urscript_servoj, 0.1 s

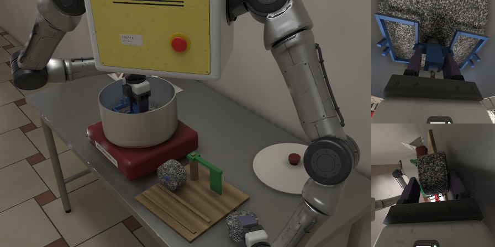R joints -32 31 -70 58 -134 -78 62, -62 -219 46, 86 47 -22, -19 -10 -98, 64. L joints 10 45 -52 120 34 -88 20, 301 220 187, 0 0 -100, -60 -80 0, 48. Torso joints 535. Base. Camera -942 -331 987, 80 25 -55, 27 -96 -4
servoj([-0.5546, 0.5493, -1.2269, 1.0119, -2.3392, -1.3694, 1.0864]) # right
rq_move(81) # right
servoj([0.1711, 0.7813, -0.9055, 2.0888, 0.5944, -1.5354, 0.3412]) # left
rq_move(125) # left
set_torso([0.535])
set_base([0.000, 0.000, 0.0000])

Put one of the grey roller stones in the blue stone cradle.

rq_move(190) # right
set_base([0.000, 0.000, 0.0002])
